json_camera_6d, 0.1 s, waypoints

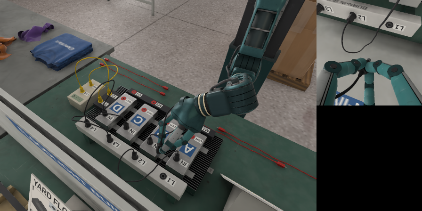R 19 116 558, -54 77 33, 56 62 -54, 4, tips 0 -15 151, 0 0 148, -14 8 151. Base. Camera 769, 3 -67 -74
{"arm": {"position": [0.019, 0.116, 0.558], "rotation": [0.621, 0.108, 0.776, 0.565, 0.625, -0.539], "gripper": 0.004, "thumb": [0.000, -0.015, 0.151], "index": [0.000, 0.000, 0.148], "middle": [-0.014, 0.008, 0.151]}, "base": [0.000, 0.000, 0.000]}

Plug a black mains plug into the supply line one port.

{"arm": {"position": [0.028, 0.179, 0.602], "rotation": [0.422, -0.362, 0.831, 0.818, 0.548, -0.177], "gripper": 0.007, "thumb": [0.000, 0.004, 0.140], "index": [-0.018, -0.011, 0.132], "middle": [0.011, -0.006, 0.134]}, "base": [0.000, 0.000, -0.001]}
